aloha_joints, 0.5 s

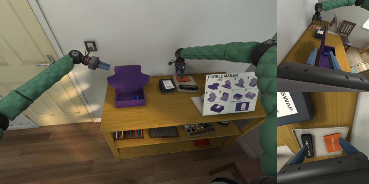R joints 99 44 -122 70 94 -73 -66, 943 -503 904, 0 -21 -98, 100 2 0, 101. L joints 61 43 -54 92 124 -64 122, 847 122 1079, -4 -92 -40, -100 3 3, 36. Torso joints 697. Camera 149 -11 1461, 73 -9 -68, -12 -99 0
[1.056, 0.758, -0.946, 1.598, 2.156, -1.120, 2.122, 0.33, 1.728, 0.763, -2.130, 1.216, 1.638, -1.270, -1.155, 0.92, 0.697]

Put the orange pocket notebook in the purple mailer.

[1.055, 0.759, -0.946, 1.600, 2.156, -1.119, 2.121, 0.33, 1.640, 0.678, -2.138, 0.954, 1.628, -1.234, -1.311, 0.92, 0.697]
